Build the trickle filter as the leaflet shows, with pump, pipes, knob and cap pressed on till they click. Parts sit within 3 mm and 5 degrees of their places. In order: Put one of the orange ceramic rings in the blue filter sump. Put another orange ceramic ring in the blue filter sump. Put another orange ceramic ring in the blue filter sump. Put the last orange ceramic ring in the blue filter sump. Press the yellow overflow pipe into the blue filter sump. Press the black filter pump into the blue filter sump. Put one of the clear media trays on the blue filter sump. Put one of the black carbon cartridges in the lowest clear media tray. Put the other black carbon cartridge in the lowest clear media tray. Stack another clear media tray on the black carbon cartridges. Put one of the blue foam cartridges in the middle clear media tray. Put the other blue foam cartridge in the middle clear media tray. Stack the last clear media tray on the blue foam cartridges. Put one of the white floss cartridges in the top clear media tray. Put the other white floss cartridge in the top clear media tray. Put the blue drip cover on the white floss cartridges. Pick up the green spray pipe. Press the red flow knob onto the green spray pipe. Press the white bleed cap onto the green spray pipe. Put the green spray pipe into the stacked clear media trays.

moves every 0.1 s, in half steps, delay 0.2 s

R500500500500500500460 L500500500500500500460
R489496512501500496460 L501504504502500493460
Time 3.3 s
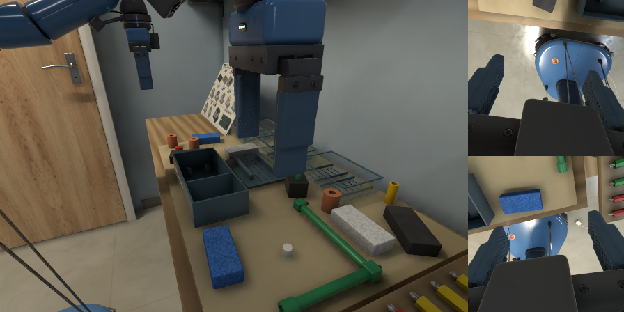C524 R508525310500600500530500405094e433479284 L442522413500600500530500405094e374489380

R472492530505500488460 L504510513507498483460
R451492551507500481500 L505530534513492475461
R434492569509500474500 L507556561518484469500
R437500566509500474462 L506574578516480472500
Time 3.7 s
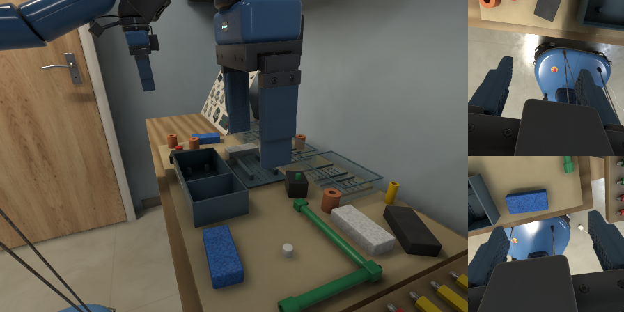C524 R500524318511599503530500405073e425483284 L444527419514599507534502406053e369489378

R456512545507500481500 L503582583510480480500
R479514526503500491500 L504588580505480488500
R497508509 L506590580503480495500
R503504501 L503592575497480505500
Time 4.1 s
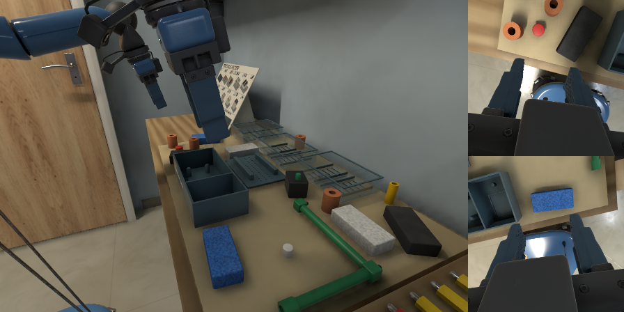C524 R492525327523597507530500405043e412487283 L445546437525596516549502413050e366490378

L498592566489482512500
L496578547486486515500
L494556527486492517500
L495530512489496512500
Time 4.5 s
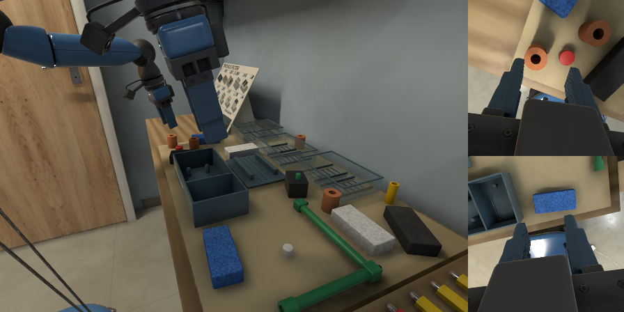C524 R492526327523597507530500405042e412487283 L445563448516598512558500418050e378487389

hold
hold
L499498498
hold
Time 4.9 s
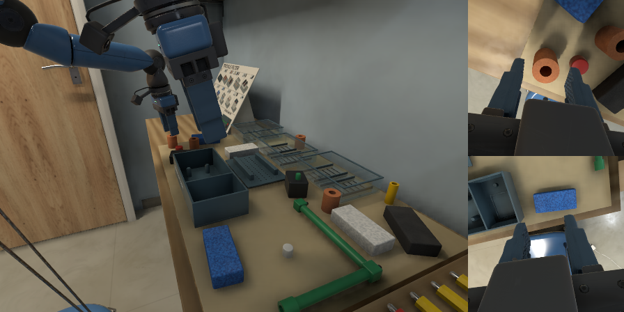C524 R492526327523597507530500405042e412487283 L444567450510599507559500419050e382485394

L500512500501502502500
L500530500
L500536500
L499530498500500500460
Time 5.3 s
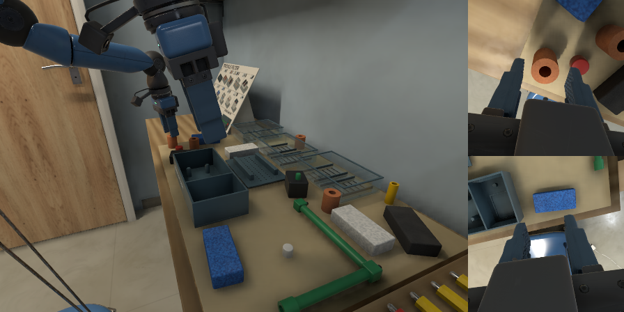C524 R492526327523597507530500405042e412487283 L444570450510599507559500419050e383484395

L499518498500500500460
L500506500500500500460
hold
hold
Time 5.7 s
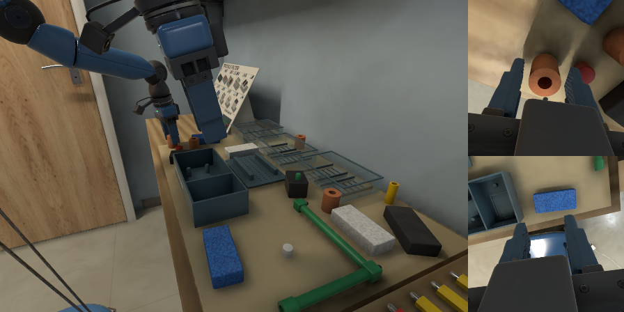C524 R492526327523597507530500405042e412487283 L444575450509599507558500419050e385483396

L498500501500500500460
hold
L500494500
L500488500
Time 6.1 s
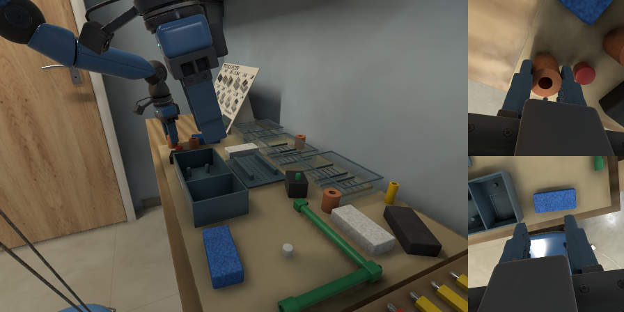C524 R492526327523597507530500405042e412487283 L444575450509599507558500419032e385483396

L510468486
L526444462
L540438441
L552446425
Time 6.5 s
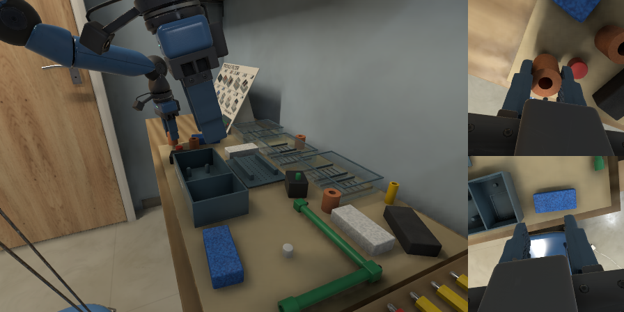C524 R492526327523597507530500405042e412487283 L447568446509599507559500419032e383485393

L560458416
L565466412
L565474412
L565480412
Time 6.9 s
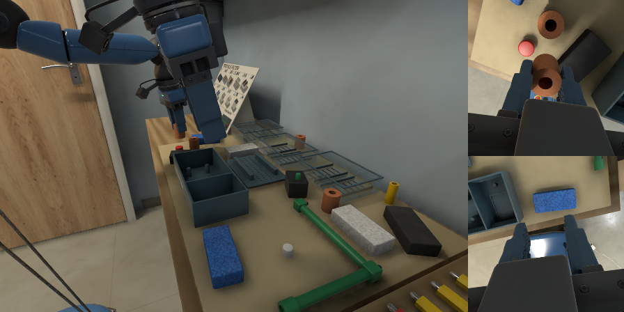C524 R492526327523597507530500405042e412487283 L459558428509599508559501419032e385486387

L566490410
L565500408
L558518419499500498500
L547544435
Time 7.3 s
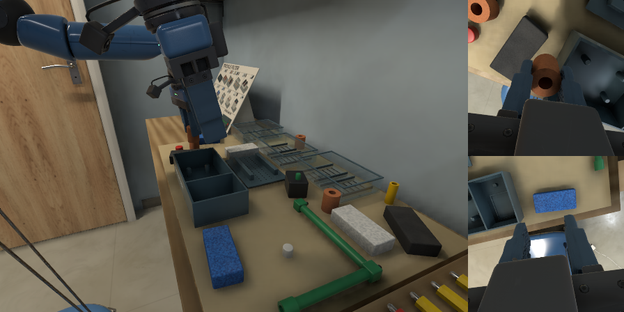C524 R492526327523597507530500405042e412487283 L476556406509599508559501419032e393484383

L529550459
L512538484
L501524497
hold
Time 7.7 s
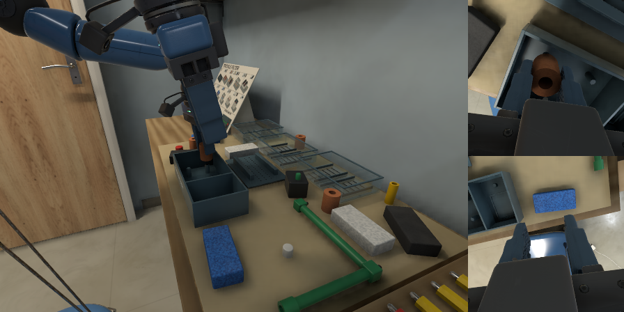C524 R492526327523597507530500405042e412487283 L481566398509599507559500419032e401480381

hold
hold
L498502501
L498520501500498500500
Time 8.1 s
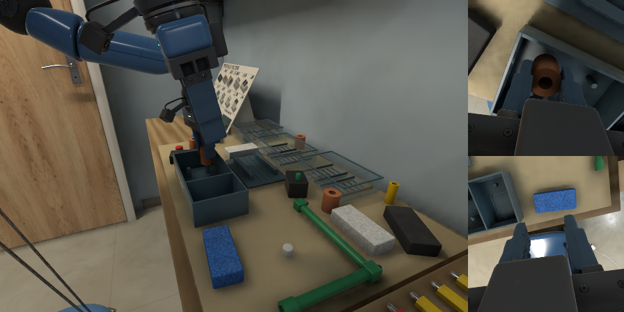C524 R492526327523597507530500405042e412487283 L481566398510599507559500419032e401480381

L498536501
L500536500
L502526499
L499512498
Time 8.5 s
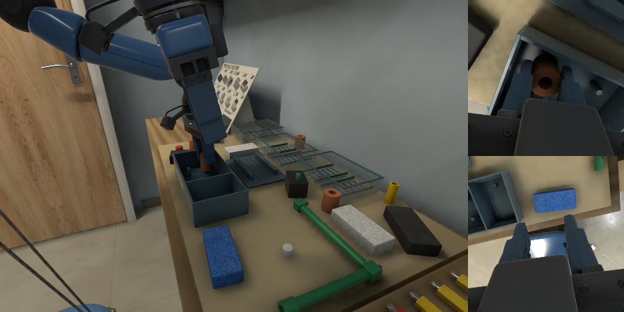C524 R492526327523597507530500405042e412487283 L480572399510599507559500420032e404478382

hold
L498500501
hold
hold
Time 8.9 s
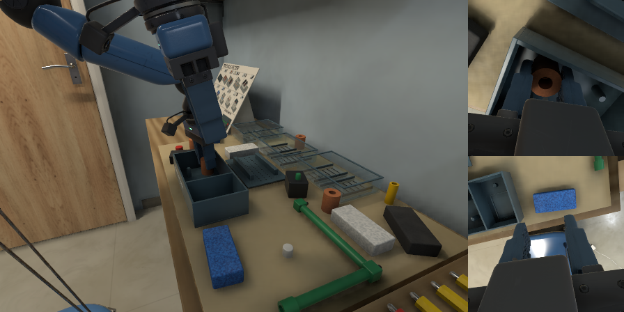C524 R492526327523597507530500405042e412487283 L480574398510599507559500419032e406477382

hold
L500500500500500500515
L500500500500500500508
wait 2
L500492500
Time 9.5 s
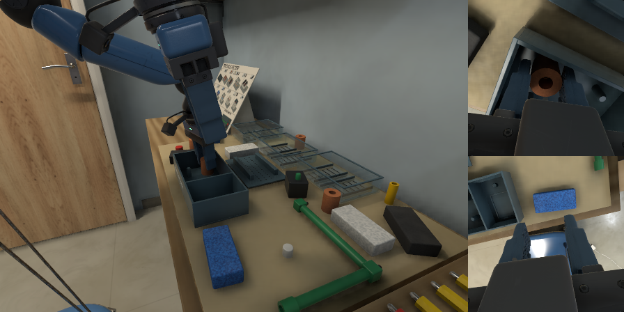C524 R492526327523597507530500405042e412487283 L480574398510599507559500420046e406477382

L500478500
L500462500
L498448501
L504434505501502497510
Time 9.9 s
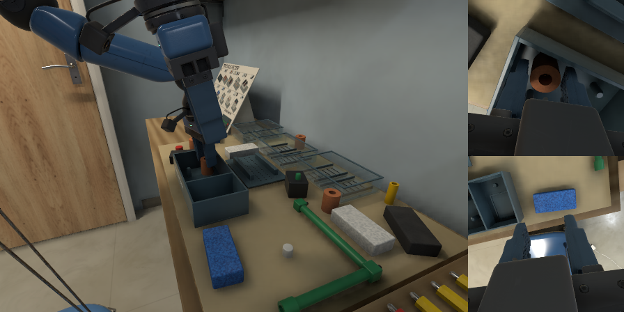C524 R492526327523597507530500405042e412487283 L481568399510599507559500419040e402479381

L514422510503504495500
L527414521506508492500
L539412530508512491500
L547412536509516489500
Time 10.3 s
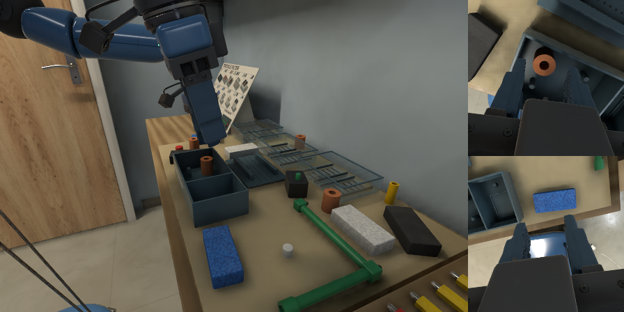C524 R492526327523597507530500405042e412487283 L484553401514599509556499417050e398481381

L550412539510516484500
L550414539509516482500
L552414540509518482500
L553418542509518482500
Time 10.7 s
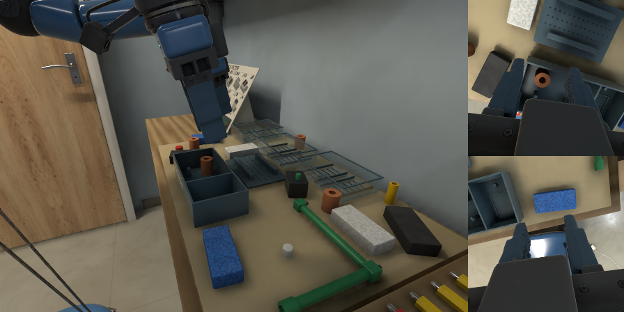C524 R492526327523597507530500405042e412487283 L496531410529595514544500410050e401480383

L554424539509518481500
L549440535507516483500
L536462528505512488500
L522482516504508492500
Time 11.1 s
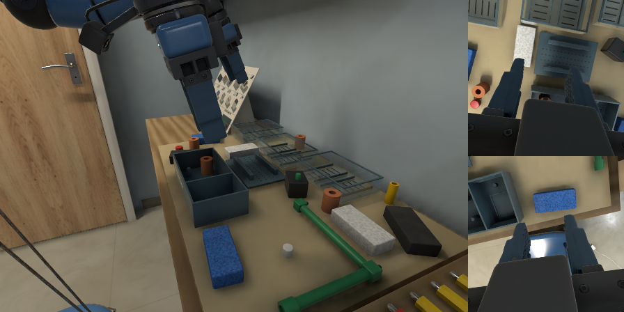C524 R492526327523597507530500405042e412487283 L506517418541590514533500406050e406476387

hold
L500500500499500498500
hold
hold
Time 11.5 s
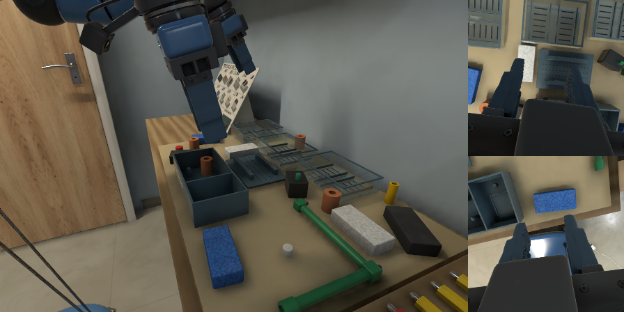C524 R492526327523597507530500405042e412487283 L509514420545588514530500405050e407475388

B502500501
B508499502
B516497503
L504502501 B520496504
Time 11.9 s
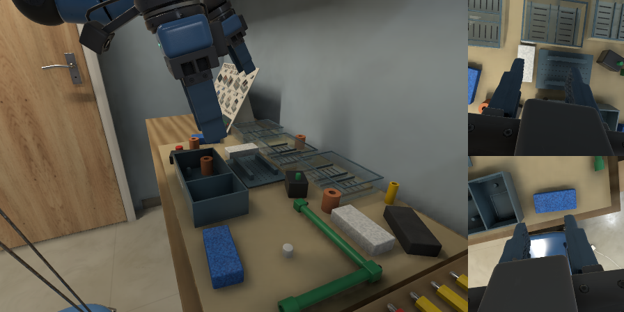C524 R493525328523597507530500405042e414487283 L510514421545588514530500405050e408475389

B519497505
B513498503
B506499501
hold
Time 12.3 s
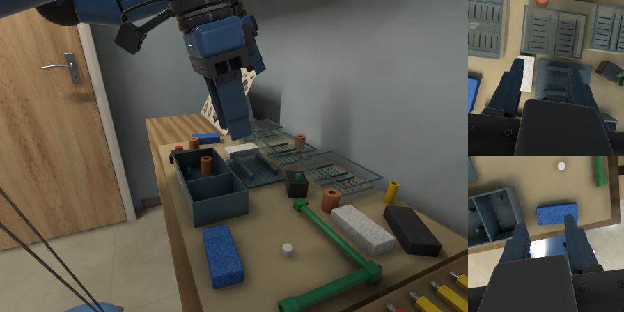C524 R502526330522597507531500405042e422487285 L518515424544588515531500405050e415475390

B500500501
B501499501
B503499501
B505499501
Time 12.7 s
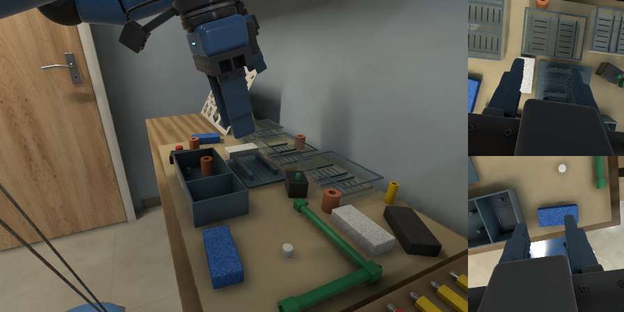C524 R501525330523597507532500405042e423487285 L516514424545588515532500405050e416475390

B507499501
B507499501
B507499502
B507499502
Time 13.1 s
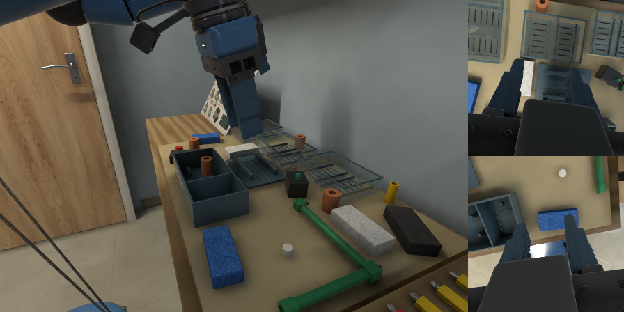C524 R505526332522597507532500405042e425487285 L520515425544588515532500405050e418475391

B508499502
B509498502
B510498502
B510498502
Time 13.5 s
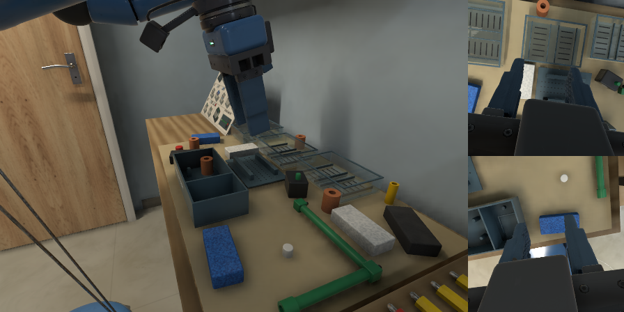C524 R507525333523597508532500405042e429487286 L522514426545588515533500405050e421475392

B510498502
B510498503
B510499503
B510499502
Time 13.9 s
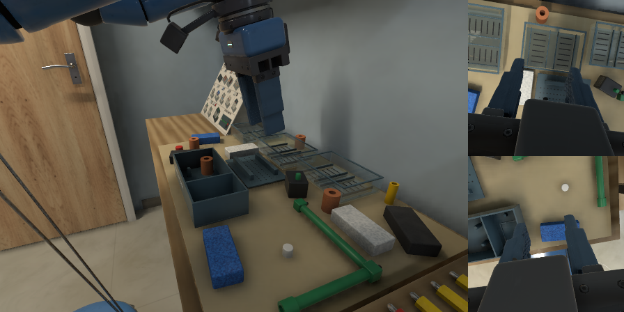C524 R513526335523597508533500406042e434487287 L526514428544588516533500406050e425475393

B510498502
B510498502
B510498502
B509498502
